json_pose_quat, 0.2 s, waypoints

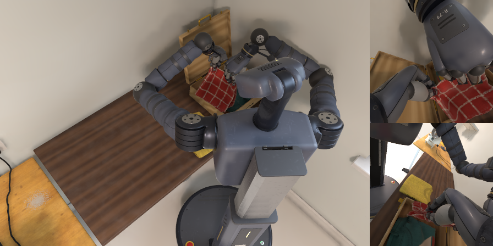R 438 7 212, -1 1 -100, -52 86 2, 0, tips 13 38 125, 21 50 125, 4 49 127, -12 47 122, -28 49 109. L 533 76 209, -3 3 -100, -68 73 4, 0, tips 16 -39 125, 21 -52 126, 4 -48 125, -13 -47 122, -28 -49 109. Base. Camera -504 303 1266, 57 -6 -82, -4 -100 4
{"right": {"position": [0.438, 0.007, 0.212], "rotation": [0.002, 0.269, -0.963, -0.008], "gripper": 0.000, "thumb": [0.013, 0.038, 0.125], "index": [0.021, 0.050, 0.125], "middle": [0.004, 0.049, 0.127], "ring": [-0.012, 0.047, 0.122], "little": [-0.028, 0.049, 0.109]}, "left": {"position": [0.533, 0.076, 0.209], "rotation": [0.008, 0.368, -0.930, -0.020], "gripper": 0.000, "thumb": [0.016, -0.039, 0.125], "index": [0.021, -0.052, 0.126], "middle": [0.004, -0.048, 0.125], "ring": [-0.013, -0.047, 0.122], "little": [-0.028, -0.049, 0.109]}, "base": [0.000, 0.000, 0.000]}

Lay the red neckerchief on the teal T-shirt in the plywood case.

{"right": {"position": [0.459, -0.018, 0.195], "rotation": [0.002, 0.270, -0.963, 0.001], "thumb": [0.018, 0.063, 0.115], "index": [0.020, 0.037, 0.120], "middle": [0.005, 0.042, 0.122]}, "left": {"position": [0.551, 0.054, 0.193], "rotation": [0.001, 0.354, -0.935, 0.000], "thumb": [0.017, -0.064, 0.115], "index": [0.020, -0.037, 0.120], "middle": [0.005, -0.043, 0.122]}}
